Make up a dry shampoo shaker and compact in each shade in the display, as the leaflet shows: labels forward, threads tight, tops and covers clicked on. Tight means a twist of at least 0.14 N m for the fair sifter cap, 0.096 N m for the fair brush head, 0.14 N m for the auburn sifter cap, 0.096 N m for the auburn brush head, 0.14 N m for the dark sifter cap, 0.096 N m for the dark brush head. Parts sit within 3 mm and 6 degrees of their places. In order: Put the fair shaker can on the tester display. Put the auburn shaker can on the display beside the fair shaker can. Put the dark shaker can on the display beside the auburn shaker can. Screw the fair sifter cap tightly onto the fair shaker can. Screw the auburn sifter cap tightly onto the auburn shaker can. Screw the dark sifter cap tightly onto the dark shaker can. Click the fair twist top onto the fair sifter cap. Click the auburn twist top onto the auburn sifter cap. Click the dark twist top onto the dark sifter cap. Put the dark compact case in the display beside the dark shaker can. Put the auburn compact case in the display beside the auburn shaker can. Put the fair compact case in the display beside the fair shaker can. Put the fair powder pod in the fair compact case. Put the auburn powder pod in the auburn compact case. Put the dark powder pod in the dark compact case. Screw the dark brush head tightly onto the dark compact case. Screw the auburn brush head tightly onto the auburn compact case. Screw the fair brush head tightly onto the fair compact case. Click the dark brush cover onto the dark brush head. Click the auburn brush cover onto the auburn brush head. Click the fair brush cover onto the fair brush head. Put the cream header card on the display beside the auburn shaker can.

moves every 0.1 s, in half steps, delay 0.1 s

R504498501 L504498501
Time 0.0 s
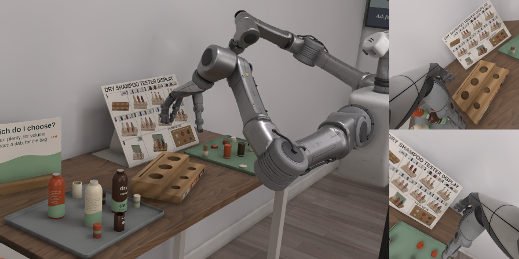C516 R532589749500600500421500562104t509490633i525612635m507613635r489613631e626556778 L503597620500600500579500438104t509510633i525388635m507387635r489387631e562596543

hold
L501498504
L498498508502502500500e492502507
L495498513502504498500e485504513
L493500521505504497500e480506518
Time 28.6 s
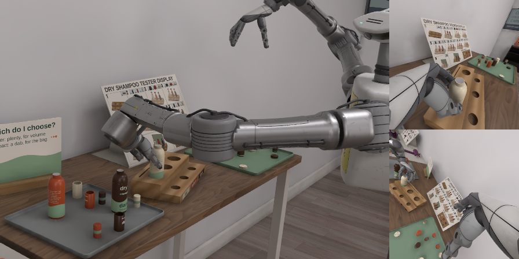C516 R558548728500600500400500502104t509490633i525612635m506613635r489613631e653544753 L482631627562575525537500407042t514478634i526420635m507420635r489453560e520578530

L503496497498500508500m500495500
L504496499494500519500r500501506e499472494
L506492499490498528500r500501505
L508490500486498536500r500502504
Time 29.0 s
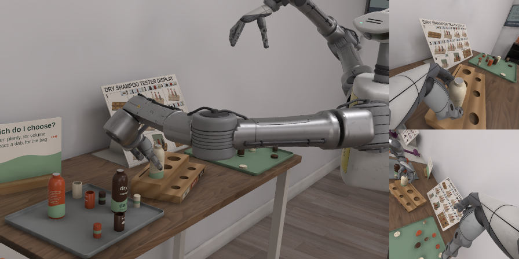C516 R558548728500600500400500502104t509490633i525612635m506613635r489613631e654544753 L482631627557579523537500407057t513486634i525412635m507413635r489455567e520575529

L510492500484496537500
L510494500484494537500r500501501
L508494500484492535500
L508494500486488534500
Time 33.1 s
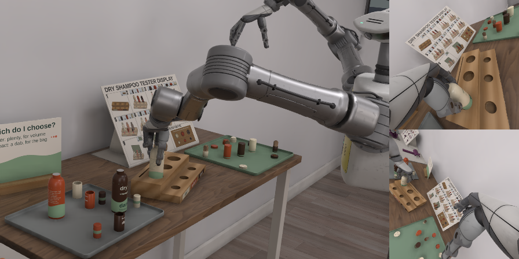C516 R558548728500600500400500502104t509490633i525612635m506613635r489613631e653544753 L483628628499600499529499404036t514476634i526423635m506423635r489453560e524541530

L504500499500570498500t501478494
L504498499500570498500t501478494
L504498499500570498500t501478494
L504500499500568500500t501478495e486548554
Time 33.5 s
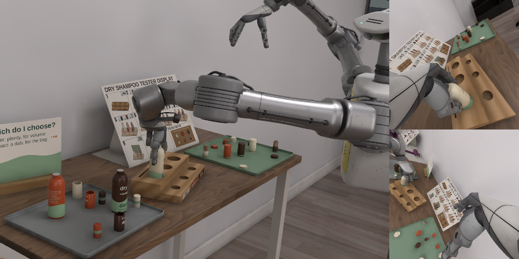C516 R558547728500600500400500502104t509490633i525612635m506613635r489613631e653545753 L483628628500600500480500402036t514476634i526423635m506423635r489453560e520556531

L504500499500562500500t501478494
L504498499498552500500t501478494
L505500497498532498500t500478494
Lt500478494
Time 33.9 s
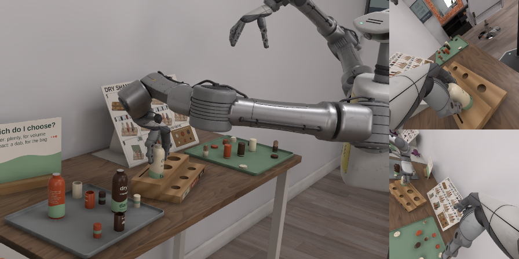C516 R558548728500600500400500502104t509490633i525612635m506613635r489613631e653545753 L483628628499600501443500418036t514476634i526423635m506423635r489453560e518564540

Lt500478495
Lt500477495
L502500498t500481496i499509498m500508498
Lt500492498i499504499m500503499
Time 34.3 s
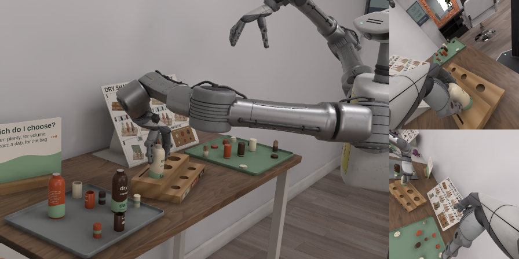C516 R558547728500600500400500502104t509490633i525612635m506613635r489613631e653545753 L483628628500600500441500419037t514476634i526424635m506424635r489453560e518565542

L502500498498502500500t500500499i500499500m500499500
Lt500501500
L502498498500500500500i500499500m500499500
Li500499500m500499500
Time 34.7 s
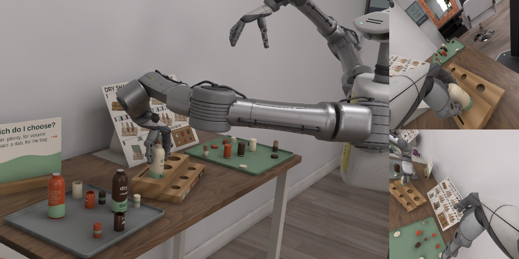C516 R558548728500600500400500502104t509490633i525612635m506613635r489613631e653545753 L483629628500600500440500420040t514479634i526423635m506423635r489453560e518565543

Lt500501500i500497500m500497500
Lt499505500i500493500m500494500r500501502
L501498496t499509500i500491500m500491500r500502506
L501480496t499507500r500503507
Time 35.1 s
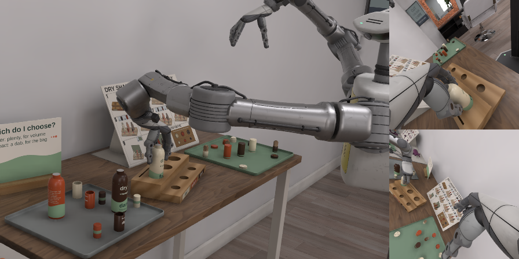C516 R558547728500600500400500502104t509490633i525612635m506613635r489613631e653545753 L483628628500600500441500420048t513482634i526418635m506418635r489454561e518565542

L501454496t500503500r500502507
L498426491500490500500r500501505e504460493
L489408485500478500500t500499500e508444481
L468418468500458500500r500500502
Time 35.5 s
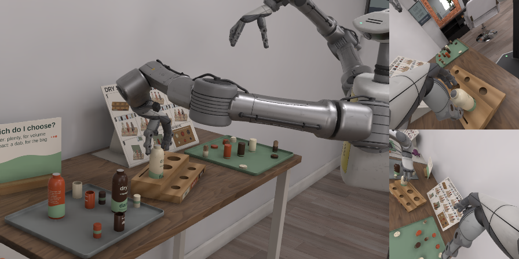C516 R558548728500600500400500502104t509490633i525612635m506613635r489613631e653544753 L483618628500600500444500417058t512487634i526413635m506412635r489456570e519560541

L451446452500442500500
L437476441500432500500
L432494436502430500500e515476444
L430506435502430500500e515478452
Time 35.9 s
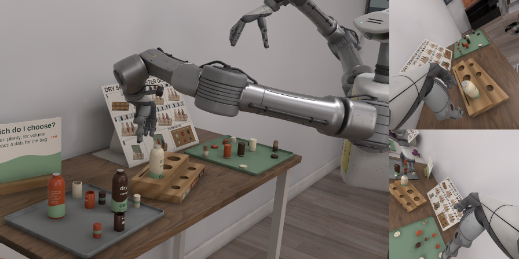C516 R558547728500600500400500502104t509490633i525612635m506613635r489613631e653544753 L472608618500600499483499401057t513486634i526413635m506412635r489456571e521551530

L430508435500430502500e515480460
L432508436500430502500e515476469
L432510436500430502500e513476478
L432512438500432502500e510474492
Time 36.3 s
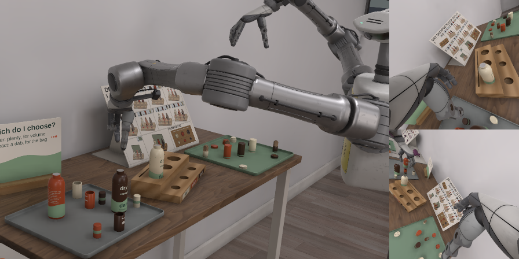C516 R558547728500600500400500502104t509490633i525612635m506613635r489613631e654544753 L457610605501600500533499406057t513486634i526413635m506412635r489456571e525546521

L430512435500432502500
L430510435499430504500
L430510435499430504500
L432512438499430504500
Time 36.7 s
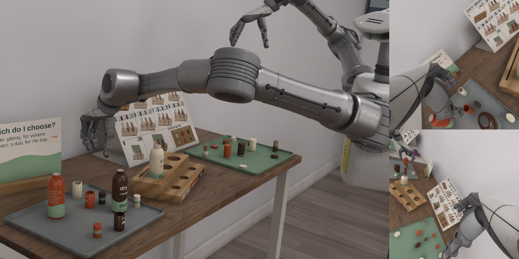C516 R558547728500600500400500502104t509490633i525612635m506613635r489613631e654544753 L444612594501600500570499429057t513486634i526413635m506412635r489456571e527540520

L432512438500430502500e489496539
L430512437498430502500
L431508440497432503500
L446508449497446503500
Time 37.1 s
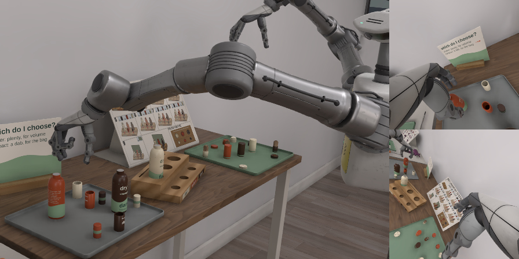C516 R558547728500600500400500502104t509490633i525612635m506613635r489613631e653544753 L428615579501600501597499477057t513486634i526413635m506412635r489456571e526539525

L463506465497464503500
L478504479498478502500
L488502487498488502500
L495500493
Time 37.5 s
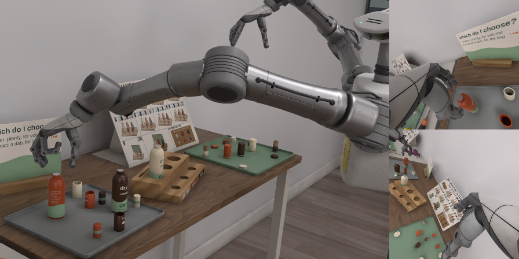C516 R558547728500600500400500502104t509490633i525612635m506613635r489613631e654544753 L420616573501600500600499502057t513486634i526413635m506412635r489456571e523542531

L499500494500498502500
hold
hold
hold
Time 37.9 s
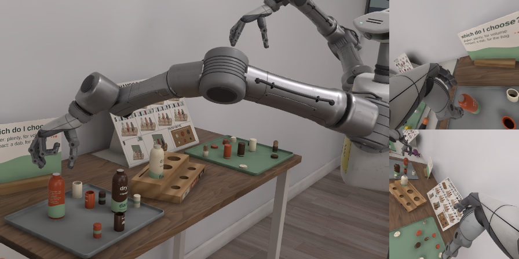C516 R558547728500600500400500502104t509490633i525612635m506613635r489613631e654544753 L420616572500600500600500503057t513486634i526413635m506412635r489456571e523543532

L502512498
L503528497500498500500
L503542497e491524514
L503548497e489528514
L503554497e491532512
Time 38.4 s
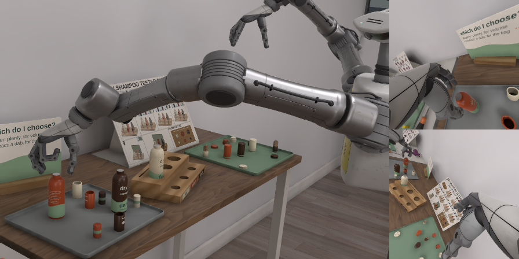C516 R558547728500600500400500502104t509490633i525612635m506613635r489613631e653544753 L420621572500600500600500504057t513486634i526413635m506412635r489456571e522545533

L503552497
L503544497
L503532497
L504516499
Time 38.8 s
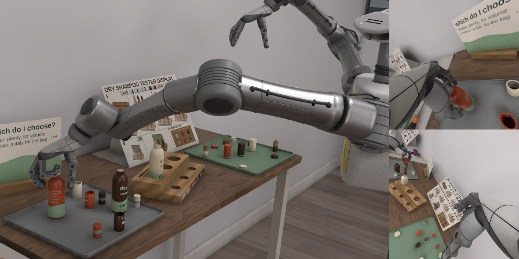C516 R558548728500600500400500502104t509490633i525612635m506613635r489613631e653545753 L419632572500600500600500504057t513486634i526413635m506412635r489456571e521551534

hold
hold
hold
L500502498t501496500i500504500m501504500
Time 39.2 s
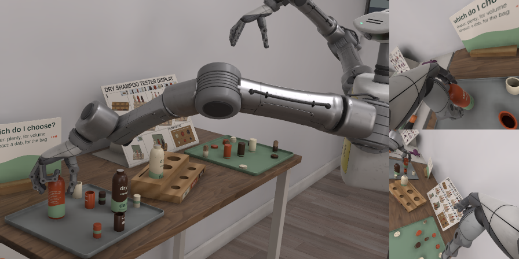C516 R558547728500600500400500502104t509490633i525612635m506613635r489613631e653545753 L420634572500600500600500504057t513486634i526413635m506412635r489456571e521552534

L501504496t501493500i500507500m501507500
L502502498500502498500t502490500i500510500m500510500
Lt502489500i500511500m500510500
Lt500496499i500502499m500502499
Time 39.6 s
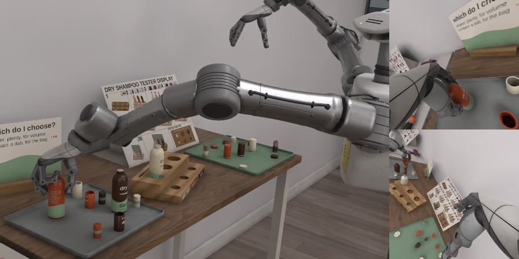C516 R558548728500600500400500502104t509490633i525612635m506613635r489613631e653545753 L419635572501600500600499503041t514478634i526421635m507421635r489456571e520553534

Lt501489498i499505499m500504498r500500497
Lt501480495i498508498m499507497
Lt501479495i498511498m499509497r500500497
L503498497t501479495i499513497m500511497r500500497
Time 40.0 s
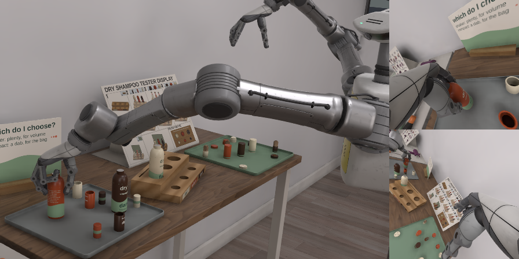C516 R558547728500600500400500502104t509490633i525612635m506613635r489613631e653545753 L420635572501600500600499503037t514475633i526421635m506423635r489456568e520553534

L503494497t501480495r500500497
L502474498t501479495r500500497
L505448503500502500500t500486497i498509499m500506499r500499497
L517428526500516500500t500486497r500499497e508462500
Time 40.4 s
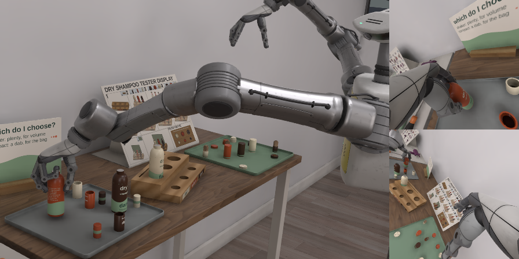C516 R558548728500600500400500502104t509490633i525612635m506613635r489613631e653545753 L419632572501600500600499503036t514476634i527422635m507424635r489456565e521552534

L529424556500532500500t500486497r500499497e510458502
L539442582500546500500t500484497i499510498m500507498r500499497e507472508
L544468598500552500500t501482496i499511497m500508497r500499498e501490515
L546484605502552500500t501480495i498512497m500509497r500499499e496502520
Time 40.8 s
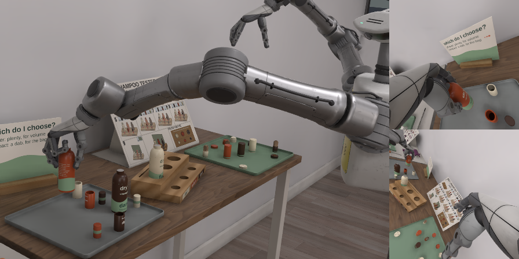C516 R558547728500600500400500502104t509490633i525612635m506613635r489613631e654544753 L425619585500600499598500478037t514476634i526422636m507423635r489455561e523544533

L548488605502552500500t501478494i498512497m500509497r500499499e492508525
L555490604500554498500t501478494e493512529
L561490602500554498500t501478494e493514529
L571490594502554498500t501479494e493514521
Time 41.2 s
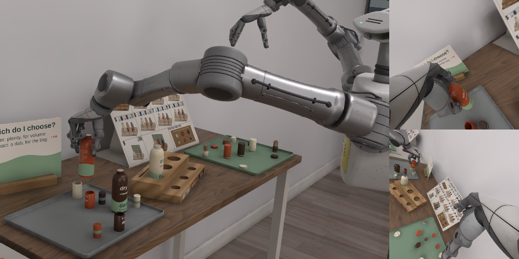C516 R558547728500600500400500502104t509490633i525612635m506613635r489613631e654544753 L435617607500600499583499444036t514476634i526422635m507424635r489454560e522543537

L579492585502552498500t501479494e495514513
L588490575502552498500t501479495e497512505
L595492568502554498500t501479495e497512503
L601492563502554498500t501479495
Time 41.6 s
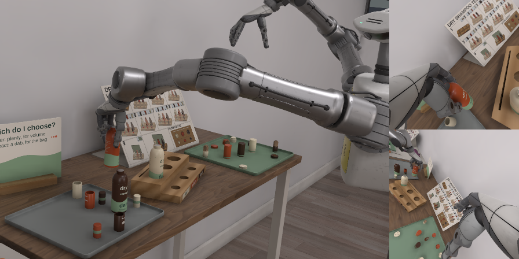C516 R558548728500600500400500502104t509490633i525612635m506613635r489613631e654544753 L451615625500600500556500417036t514476634i526422635m507424635r489454560e522544539

L603492562500554498500t501479495
L603492560500552498500t501479495
L603492560500552498500t501479495
L602498559500554498500t500479495e493522531
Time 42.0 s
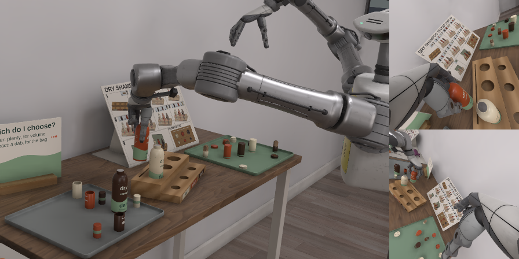C516 R558547728500600500400500502104t509490633i525612635m506613635r489613631e653545753 L469614636500600500525500403036t514476634i526422635m507424635r489454560e521545539

L596506556500552498500t500479495e494522538
L567516538500536498500t500479495
L539522519500520498500t500479495
L517520506500508498500t500479495
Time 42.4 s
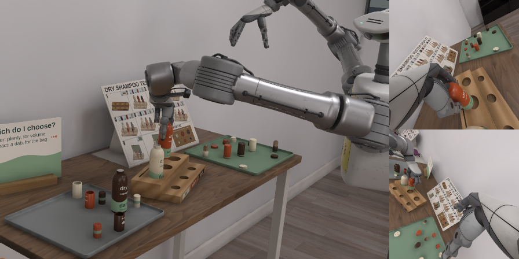C516 R558548728500600500400500502104t509490633i525612635m506613635r489613631e653545753 L488615648499600500490500400036t514476634i526422635m507424635r489454560e520548545

L510514500500504498500t499486497i498509498m500505499
L506508499t499486497
L504502499500502498500t499485497
L504500499t499485497
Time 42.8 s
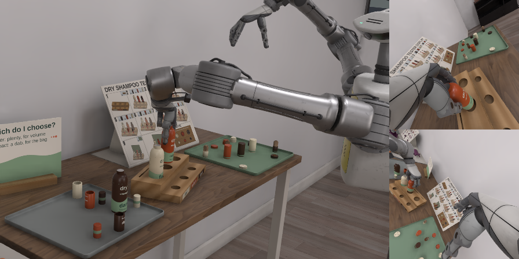C516 R558548728500600500400500502104t509490633i525612635m506613635r489613631e653545753 L490618649500600500487500401037t514476634i526422635m507424635r489454560e520551546

Lt499485497
Lt499485497
Lt499485497
Lt499485497
Lt499485497
L500500498t499485497
L497508495502496500500t499485497
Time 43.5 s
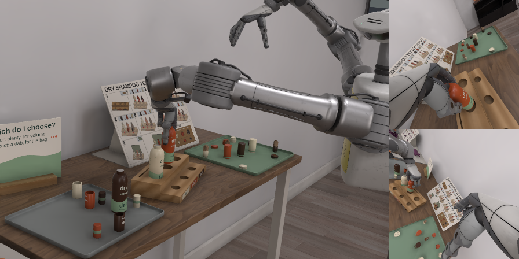C516 R558548728500600500400500502104t509490633i525612635m506613635r489613631e653545753 L490619649501600500487500401037t514476634i526422635m507424635r489454560e519552546

L495518495502494498500t499485497
L497520493500494498500t499485497
L501520496t499485497
L502522498t499485497
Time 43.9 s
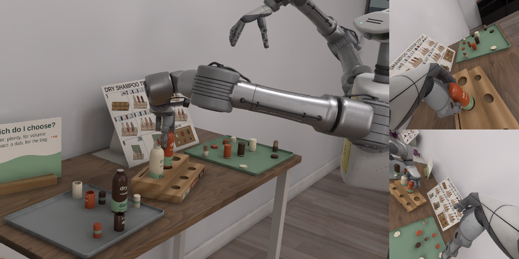C516 R558548728500600500400500502104t509490633i525612635m506613635r489613631e653545753 L489622649502600500490501400037t514476634i526422635m507424635r489454560e519554546

L502524498t499485497
L501522496t499485497
L501518496t499485497
L501512496t498485497
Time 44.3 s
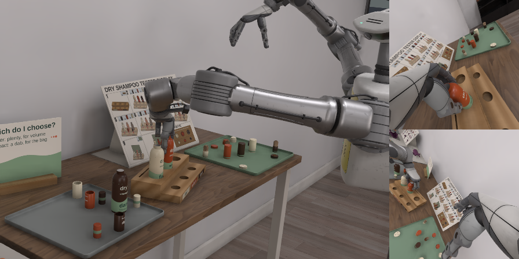C516 R558548728500600500400500502104t509490633i525612635m506613635r489613631e653544753 L489627649502600500490500400037t514476634i526422635m507424635r489454560e519556546

L502504498t498485497
L502500498t498485497
Lt498485497
Lt498485497
Lt498485497
